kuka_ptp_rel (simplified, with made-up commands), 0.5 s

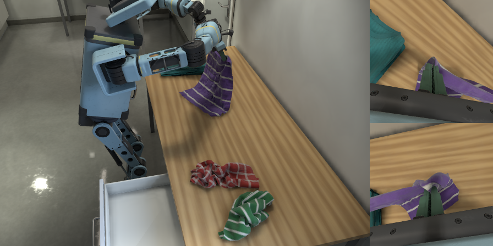R joints 115 9 -96 75 79 -78 64, 597 1 1092, 41 3 -91, 7 -100 0, 3. L joints 119 45 -98 97 -101 77 -103, 580 249 1097, 41 3 -91, 37 -92 13, 2. Torso joints 485. Base. Camera 55 -1443 1893, 17 75 -64, 98 -22 0

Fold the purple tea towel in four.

R: PTP_REL {A1 -4.80, A2 -4.89, A3 -2.91, A4 -12.92, A5 -2.18, A6 8.55, A7 -8.89}
R: GRIP(0.0)
L: PTP_REL {A1 -4.85, A2 -2.95, A3 -2.05, A4 -6.35, A5 -6.13, A6 -6.09, A7 0.87}
L: GRIP(0.0)
